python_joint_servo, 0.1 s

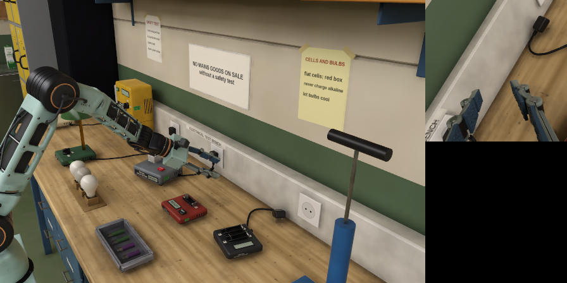R joints 6 27 24 108 69 -36 157, 711 45 131, 83 -24 -50, -50 -71 -49, 54. Torso joints 283. Camera 51 -917 697, 52 77 -37, 83 -56 0
arm.servo_j([0.102, 0.476, 0.426, 1.892, 1.200, -0.624, 2.739])
arm.gripper.move(0.054)
torso.move(0.283)

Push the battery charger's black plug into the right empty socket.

arm.servo_j([0.194, 0.459, 0.417, 1.817, 1.539, -0.523, 2.580])
